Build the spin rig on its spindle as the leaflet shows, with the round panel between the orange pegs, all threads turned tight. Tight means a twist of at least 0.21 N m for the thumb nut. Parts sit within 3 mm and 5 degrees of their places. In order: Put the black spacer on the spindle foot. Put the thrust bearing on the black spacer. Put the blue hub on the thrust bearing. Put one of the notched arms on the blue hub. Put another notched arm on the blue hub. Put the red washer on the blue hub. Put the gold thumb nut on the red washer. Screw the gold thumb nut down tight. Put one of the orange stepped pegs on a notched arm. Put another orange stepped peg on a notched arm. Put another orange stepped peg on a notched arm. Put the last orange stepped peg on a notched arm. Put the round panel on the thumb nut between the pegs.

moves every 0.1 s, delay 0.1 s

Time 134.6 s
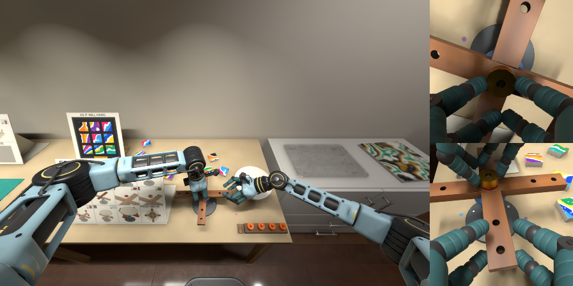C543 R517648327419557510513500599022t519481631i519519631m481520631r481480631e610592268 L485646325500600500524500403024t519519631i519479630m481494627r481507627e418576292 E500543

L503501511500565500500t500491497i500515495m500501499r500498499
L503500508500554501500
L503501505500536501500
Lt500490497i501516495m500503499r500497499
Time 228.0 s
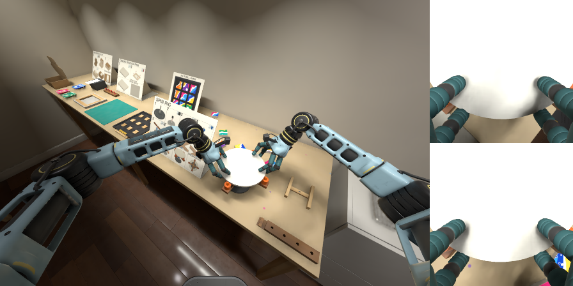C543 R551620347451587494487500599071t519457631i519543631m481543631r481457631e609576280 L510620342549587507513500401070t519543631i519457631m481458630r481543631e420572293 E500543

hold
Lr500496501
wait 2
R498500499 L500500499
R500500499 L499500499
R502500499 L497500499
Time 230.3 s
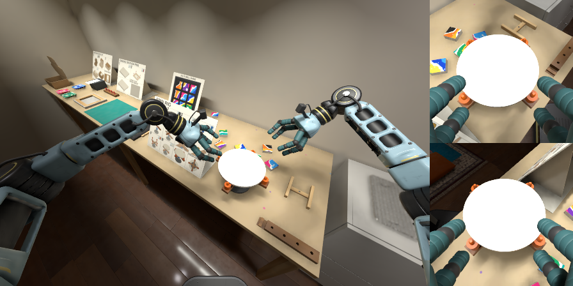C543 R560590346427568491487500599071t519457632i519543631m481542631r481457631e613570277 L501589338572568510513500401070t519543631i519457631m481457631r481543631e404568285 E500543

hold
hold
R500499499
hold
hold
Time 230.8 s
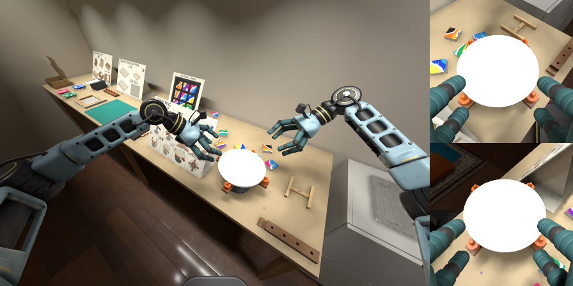C543 R560590346427568491487500599071t519457631i519543631m481542631r481457631e614570277 L501589338573568509513500401070t519543631i519457631m481457631r481543631e404569285 E500543

hold
hold
hold
hold
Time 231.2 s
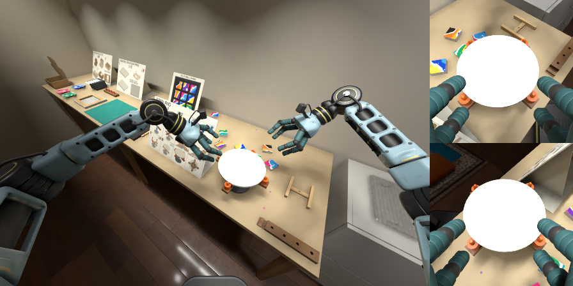C543 R560590346427568491487500599071t519457632i519543631m481542631r481457631e613570277 L501589338573568509513500401070t519543631i519457631m481457631r481543631e404569285 E500543

hold
hold
hold
hold
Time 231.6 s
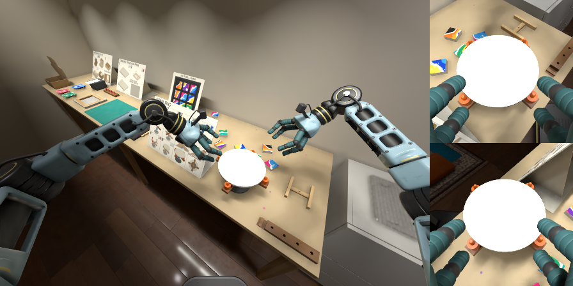C543 R560590346427568491487500599071t519457631i519543631m481542631r481457631e613570277 L501589338573568509513500401070t519543631i519457631m481457631r481543631e404569285 E500543

done
